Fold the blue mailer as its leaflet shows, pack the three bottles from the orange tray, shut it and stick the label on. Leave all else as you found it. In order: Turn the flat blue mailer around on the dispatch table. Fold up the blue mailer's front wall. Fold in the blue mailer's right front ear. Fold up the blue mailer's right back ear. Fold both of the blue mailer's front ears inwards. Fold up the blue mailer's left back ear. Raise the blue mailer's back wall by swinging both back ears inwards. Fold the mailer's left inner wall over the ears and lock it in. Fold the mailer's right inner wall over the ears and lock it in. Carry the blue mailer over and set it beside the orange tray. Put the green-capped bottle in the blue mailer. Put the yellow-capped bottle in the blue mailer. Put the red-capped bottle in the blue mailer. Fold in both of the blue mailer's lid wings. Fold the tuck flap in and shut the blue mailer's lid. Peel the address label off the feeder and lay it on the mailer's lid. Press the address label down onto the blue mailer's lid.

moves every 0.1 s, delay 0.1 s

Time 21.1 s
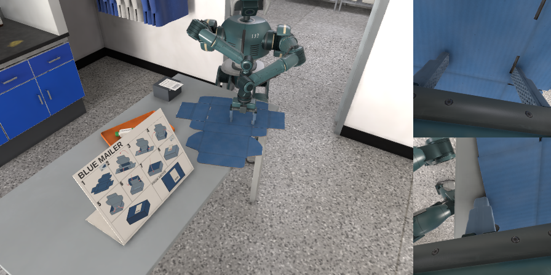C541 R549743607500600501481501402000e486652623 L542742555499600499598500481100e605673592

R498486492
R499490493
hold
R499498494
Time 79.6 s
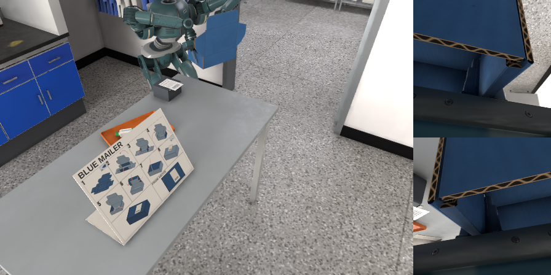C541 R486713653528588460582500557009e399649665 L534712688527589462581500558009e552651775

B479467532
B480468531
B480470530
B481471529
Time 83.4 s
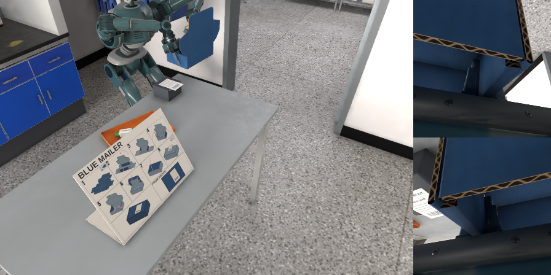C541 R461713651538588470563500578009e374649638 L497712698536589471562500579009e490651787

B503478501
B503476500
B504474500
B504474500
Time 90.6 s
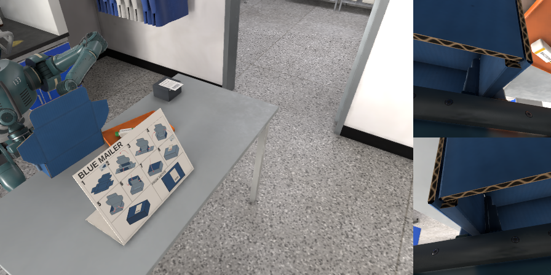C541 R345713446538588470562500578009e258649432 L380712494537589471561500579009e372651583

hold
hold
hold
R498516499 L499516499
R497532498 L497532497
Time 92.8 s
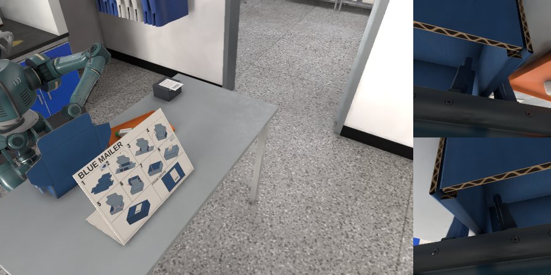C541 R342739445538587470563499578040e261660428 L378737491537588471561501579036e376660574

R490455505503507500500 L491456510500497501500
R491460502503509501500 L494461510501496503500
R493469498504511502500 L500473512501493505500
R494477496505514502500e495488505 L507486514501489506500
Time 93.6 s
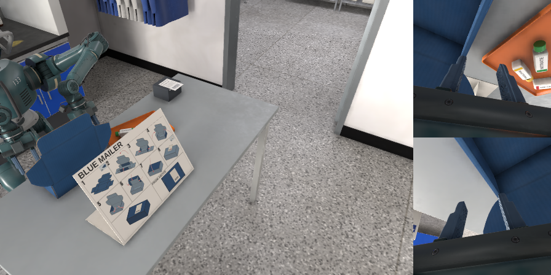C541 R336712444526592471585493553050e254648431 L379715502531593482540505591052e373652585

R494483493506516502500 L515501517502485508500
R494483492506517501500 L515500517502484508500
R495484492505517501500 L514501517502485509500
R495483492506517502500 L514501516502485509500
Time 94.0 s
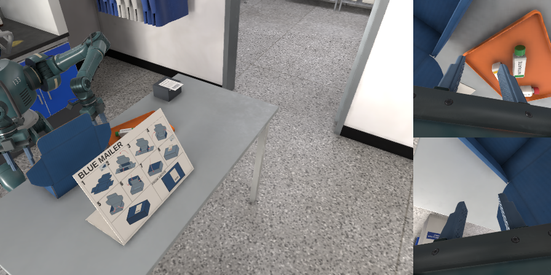C541 R333704440516595474595491529050e253646432 L385716509522597491517506598052e374654589

R494483493506516502500 L515501516502484508500
R495484492506516502500 L515501517502485508500
R497484492506517502500 L515502519501486508500
R499485492506517501500e504494506 L517503523501487507500
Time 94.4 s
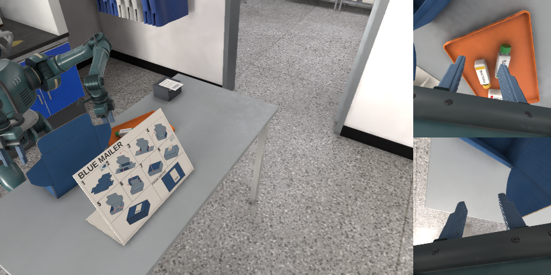C541 R331697437508598480600492503050e253645433 L392716516510599497493504600052e375656592

R503486490505516501500 L520506531502489506500e499505518
R507487488505516502500 L520508534501492504500
R513489487506517502500 L514506523501495502500
R517491486506517501500
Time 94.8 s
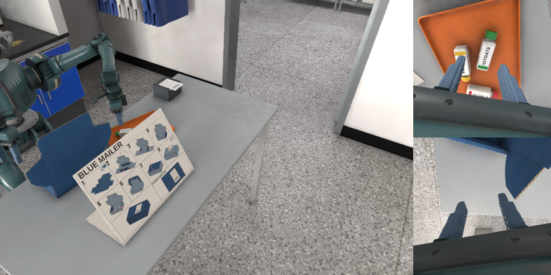C541 R332690432502599487597495477050e257643436 L400718529501600499477501597052e375659600

R519492484506516501500
R521493484506516502500
R522493485506516502500 L500500500
R520493486505515501500
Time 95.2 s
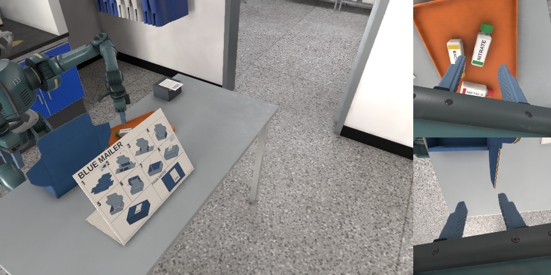C541 R340686426497600497588501452050e269646440 L402719531500600500475500597052e375660601

R513495490503510500500
hold
R501500498
hold
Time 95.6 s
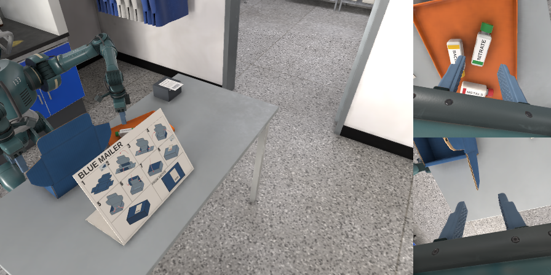C541 R346684422496600503580505440050e281650446 L402719531500600500475500597052e375660601

hold
hold
R500499500
R499498501 L499499500
hold
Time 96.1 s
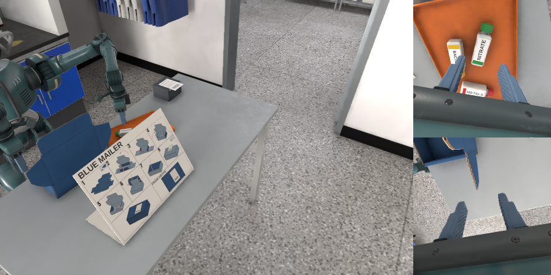C541 R346684421496600503580505440050e281650446 L402719531500600500475500597052e375660601

hold
hold
L501518501500502500497
L501534502500504500500
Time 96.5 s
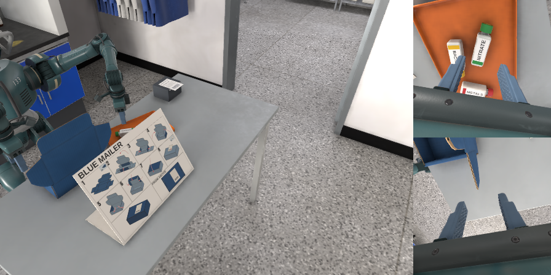C541 R346684422496600503580505440050e280650446 L401719531500600500475500597052e375660601

L501537502
L500531501500501500500
L499528501
L500525501
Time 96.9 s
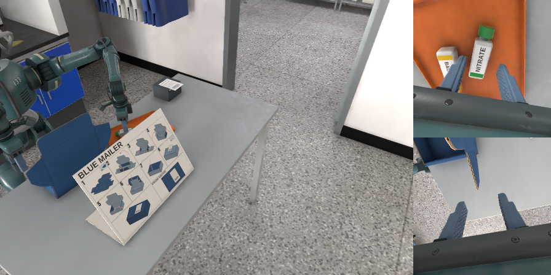C541 R346684422496600503580505440050e280650446 L402733531500600500479500598049e377666601

L500515500
L500505500
hold
L500499500499501500463
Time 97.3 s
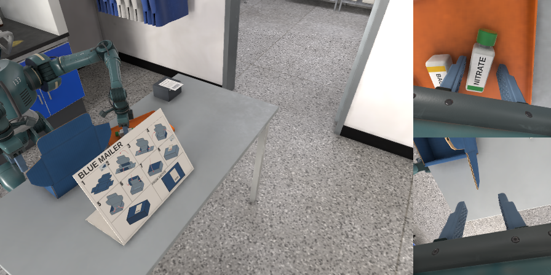C541 R346684422496600503580505440050e280650446 L402740531500600500479500598049e378668600

hold
L500500500500500500500
hold
hold
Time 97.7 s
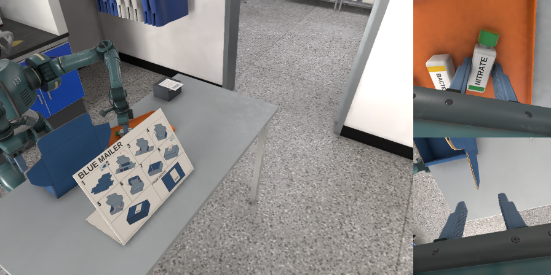C541 R346684422496600503580505440050e280650446 L402740531500600500480500598029e378668601

hold
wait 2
L500478499e497489500
L498457496500501500500e495481499
L491454485500504500500e495480492
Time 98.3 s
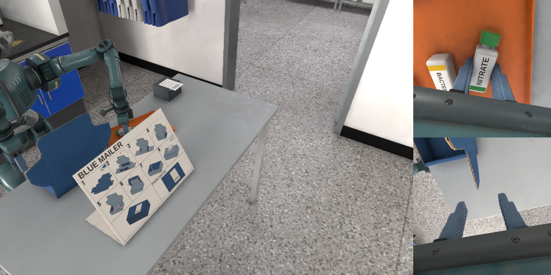C541 R346684422496600503580505440050e280650446 L402737531500600500479500598028e377667601

L483465475500508500500
L477472466500511500500
L473477461500513500500
L471485458500514500500
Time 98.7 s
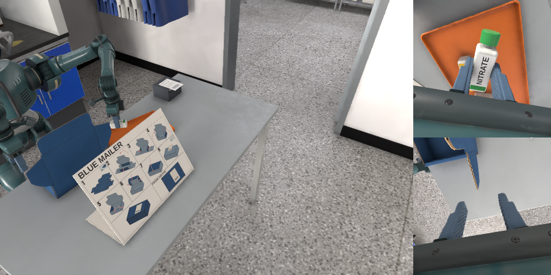C541 R346684422496600503580505440050e280650446 L395720521500600500490500600028e376659594

L470491457500514500500e497491462
L470496456500514500500e495492460
L470498455499515500500e493495459
L469500455499515501500
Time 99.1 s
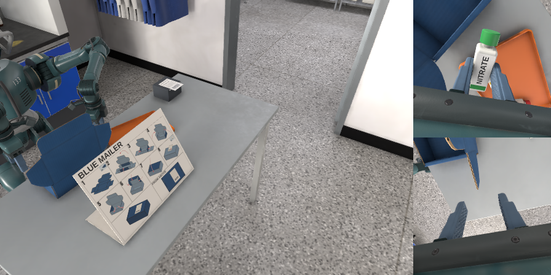C541 R346684422496600503580505440050e280650446 L381715503500600501512499599028e374655577

L469501456500514501500
L469500455500515500500
L469500456499515500500
L470500456499514500500
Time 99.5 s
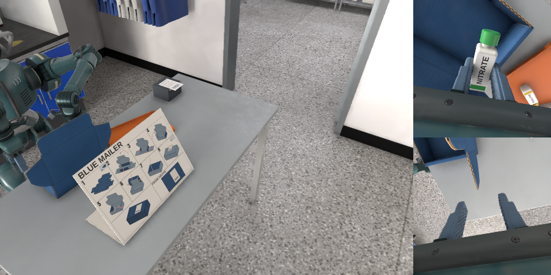C541 R346684422496600503580505440050e280650446 L367715483500600501534499594028e369656558

L469500455499514500500e476505456
L469501456500515499500e472506457
L471501459500514499500e470509460
L483500475499508500500e481506476
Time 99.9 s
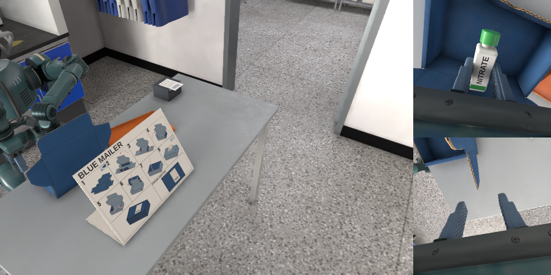C541 R346684422496600503580505440050e280650446 L353715464500600501554500584028e358659539

L494500492
L501499500
hold
hold
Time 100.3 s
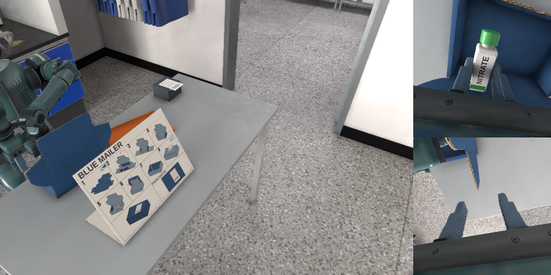C541 R346684422496600503580505440050e280650446 L348715458500600500560500580028e353660533

hold
L500516500
L500532500
L500538501
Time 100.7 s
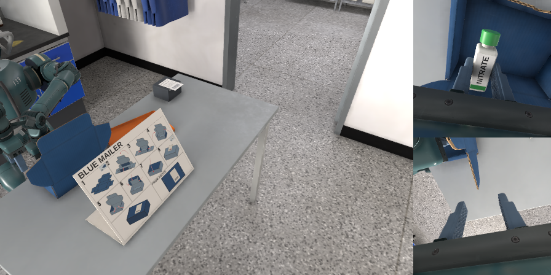C541 R345684422496600503580505440050e280650446 L348720458500600500560500580028e354661533

L500535501
L500531501500501500500
L500527500
L500522500
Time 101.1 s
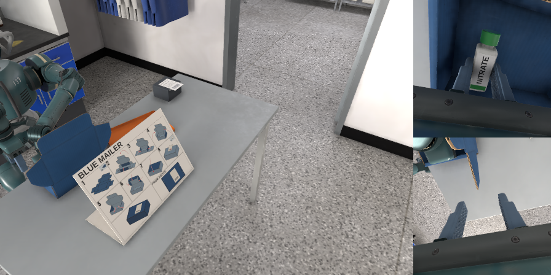C541 R346684422496600503580505440050e280650446 L349733458500600500560500580028e356669532

L500517500500500500516
L500510500
hold
hold
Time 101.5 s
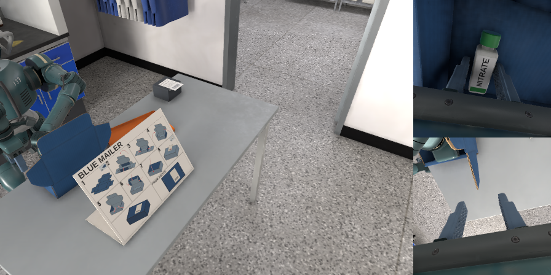C541 R346684422496600503580505440050e280650446 L349741458500600500560500580043e357673531

hold
hold
L498478502500499500500
L496456504
L496449505500498500500e496470507
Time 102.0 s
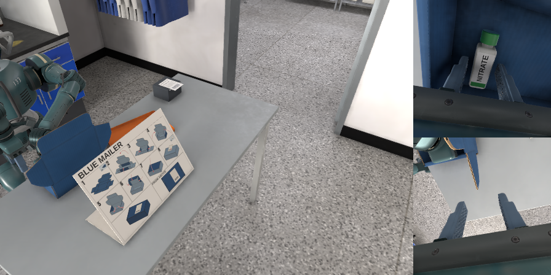C541 R346684422496600503580505440050e280650446 L348734458500600500560500580044e357671532

L499455507500496500500
L507466513500493500500
L515479519500490500511
L524489524500486500500
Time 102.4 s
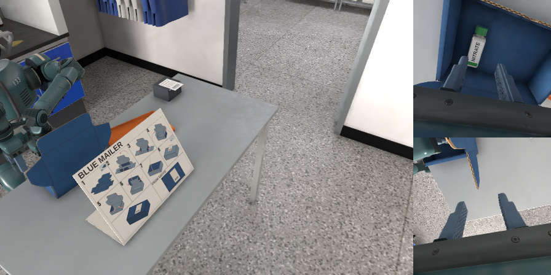C541 R345684422496600503580505440050e280650446 L349717463500600499553500585044e357659537

L530497528501483500500
L532501530501483501500
L532501531500483500500
L533500531500482500500
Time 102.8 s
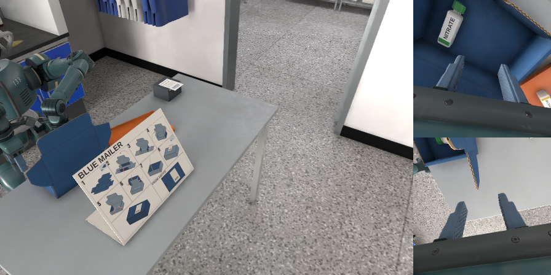C541 R346684422496600503580505440050e280650446 L362715475500600500531500595055e365657548

L533500531500482500500e511495529
L532501531501482500500
L532500531501482500500
L533500530500482500500
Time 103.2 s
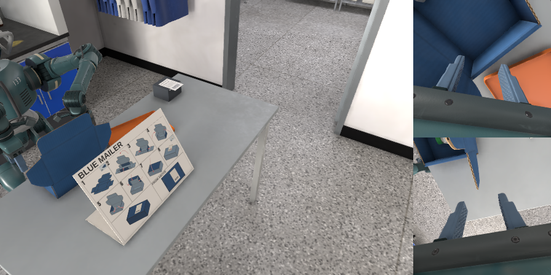C541 R346684422496600503580505440050e280650446 L375716487500600500507500600055e370655562

L532501530500483500500
L532501531500483500500
L533501531501482500500e504500523
L533501531501483499500e503500521
